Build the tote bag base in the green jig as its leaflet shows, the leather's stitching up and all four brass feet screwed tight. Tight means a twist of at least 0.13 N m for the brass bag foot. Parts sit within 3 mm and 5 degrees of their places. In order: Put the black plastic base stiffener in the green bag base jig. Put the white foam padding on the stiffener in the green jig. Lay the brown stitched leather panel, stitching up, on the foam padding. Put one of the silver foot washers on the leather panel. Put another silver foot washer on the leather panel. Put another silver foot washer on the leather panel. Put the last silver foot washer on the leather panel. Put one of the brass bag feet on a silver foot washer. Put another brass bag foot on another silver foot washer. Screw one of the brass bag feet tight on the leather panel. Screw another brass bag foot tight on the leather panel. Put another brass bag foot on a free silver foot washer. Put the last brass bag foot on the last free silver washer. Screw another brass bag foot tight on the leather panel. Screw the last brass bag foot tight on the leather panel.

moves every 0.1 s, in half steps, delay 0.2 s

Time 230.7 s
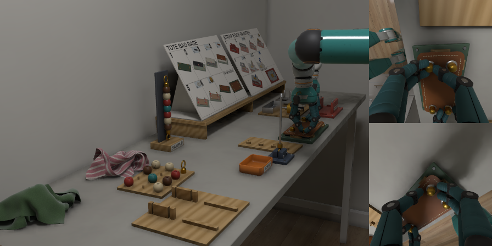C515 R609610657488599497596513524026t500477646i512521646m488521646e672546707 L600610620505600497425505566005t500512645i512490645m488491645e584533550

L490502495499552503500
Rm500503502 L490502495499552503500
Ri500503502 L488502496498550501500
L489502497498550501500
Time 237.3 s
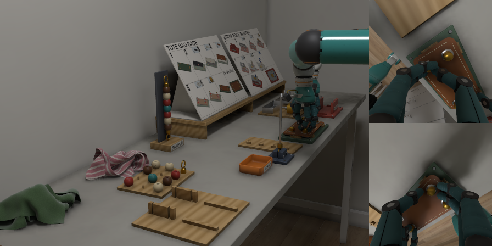C515 R609610657487599497596513525026t500477646i512521646m488521646e672546707 L599610621502600497461504592000t500509642i512506639m488487646e584534550

Lt500501499i500497500m500497500
Lt500502499i500496500m500496500
L501502497500500500500t500503500i500494501m500496500
Lt500505501i500483505m500495500
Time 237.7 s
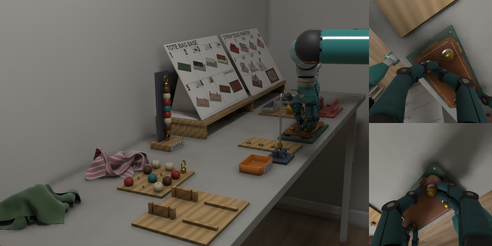C515 R609610657487599498596513524027t500477646i512522647m488522647e672546707 L599610621500600500461500592000t500512643i512506638m488485646e583533549

Lt500505502i500479507m500497500
L500500500t500505502i500476508
Li500476507
Rm500501501 Lt500503501i500486504
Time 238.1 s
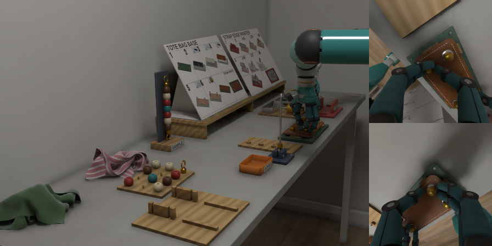C515 R609610657487599498596513524027t500477646i512522647m488522647e672546707 L599610620500600500461500592014t500517644i512492642m488481646e583533549

Li500499501
Li500505499
hold
L498500501500496500500i500502499
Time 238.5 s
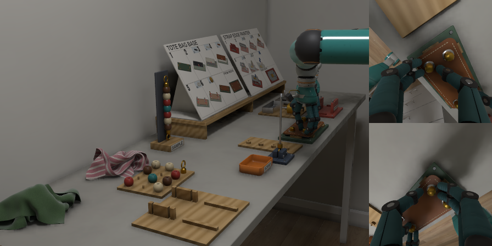C515 R609610657487599498596513524027t500477646i512522647m488522647e672546707 L600610620500600500461500592025t500520645i512476648m488481646e583533549

L500498500500468500500i500502500
L500498500500436500500t500496500i500504500m500504500
L500500500500422500500i500505500m500505500e501492502
L500504500499426498500t500495500i500505500
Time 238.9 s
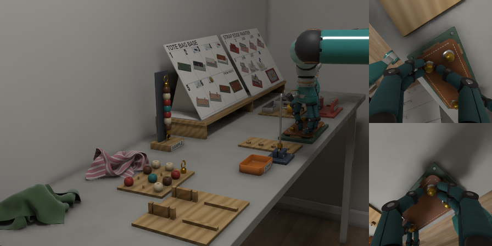C515 R609610657487599498596513524027t500477646i512522647m488522647e672546707 L600609620500600500446500584023t500520645i512480647m488481646e583533549

L500504500495454496500t500495500i500505500m500505500
L500506500495484492500t500496500i500505500m500505500
L498502501496498493500t500501500i500505500m500505500
Lt500501500i500500499m500505500
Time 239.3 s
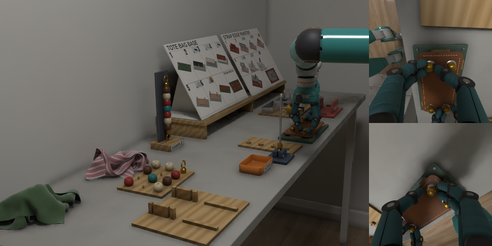C515 R609610657487599498596513524027t500477646i512522647m488522647e672546707 L600610620502600499416503554011t500515646i512486647m488486647e584533549

L497502499t500489496i500507497m500507497
L496502498500502500500t500478490i500514494m500513494
L495502496500514500500t500475487i500518492m500516491
L495502496500528500500t500474485i500519491m500519490
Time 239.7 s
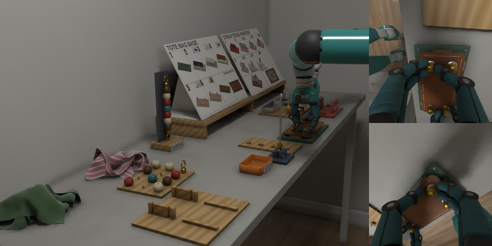C515 R609610657487599498596513524027t500477646i512521647m488521647e672546707 L600610620504600497416505554008t500514645i512488646m488489647e584533549

L494504494498534501500t500474485i500520490m500519490
L491504494498536501500m500518491
L492502495500536500500i500518492
Rm500502500 L492502495500534500500
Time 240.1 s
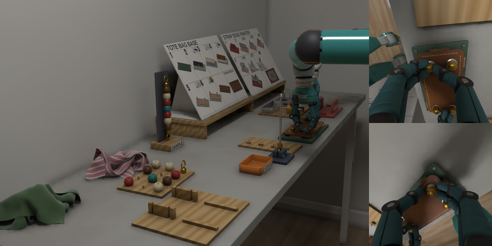C515 R609610657487599497596513524027t500477646i512521647m488521647e672546707 L600610620504600497429505570005t500512644i512490645m488491645e584534550

L491502494498522501500
hold
hold
L497500495503502505500t500480490i500514494m500513494
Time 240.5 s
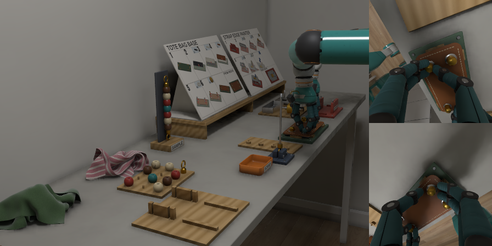C515 R609610657487599498596513524027t500477646i512521646m488521646e672546707 L600610620504600496443505582005t500512644i512490646m488491645e584534550

L502498499507502507500t500493497i500505498m500505498
Ri500505502 L502498499506500506500t500501500i500499500m500499500
Ri500505502m500501501 Lt500502500i500498500m500498500
Lt500502500i500497500m500496500
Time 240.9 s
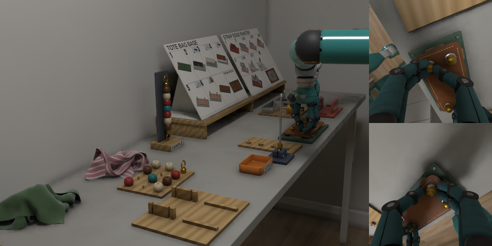C515 R609610657487599498596513524027t500477646i512522646m488522646e672546707 L600610620500600499443501582006t500513645i512489646m488491646e583533549

L498500501500502500500t500503500i500496500m500495500
L498500501t500505500i500494500m500492500
Lm500492500
R500510500499500498500 L500500500t500504500i500495500
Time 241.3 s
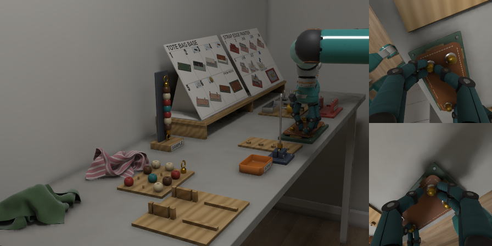C515 R609610657487599498596513524027t500477646i512522647m488522647e672546707 L600610620500600500444500583014t500517645i512485646m488486646e583533549

R499504498503500486500 L502500499508500505500m500497501
R497498499506502475500t500504500i500498501m500496500 L502500499515500509500
R497498499504502481500t500505500i500495500m500494500 L501506497515500509500t500501500
R499500498502500492500t500505500i500492499 L501510497511500507500
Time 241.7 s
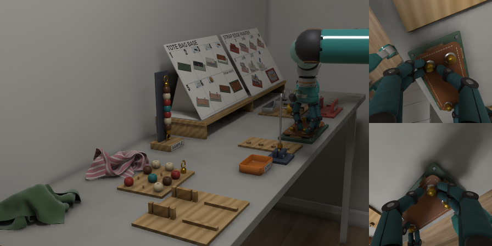C515 R609610657494600499597506524028t500477646i512523647m488522647e667546705 L600610620497600504444495583025t500521645i512480646m488479646e583532547

R502504499503500493500t500505500i500493499m500494500 L502508499
R500504500504500491500t500505500i500494500m500494500 Lm500499500
Rt500505500i500494500m500494500 L501508502i500499501m500498501
R500502500500504496500t500500499i500494500m500494500 Li500498501
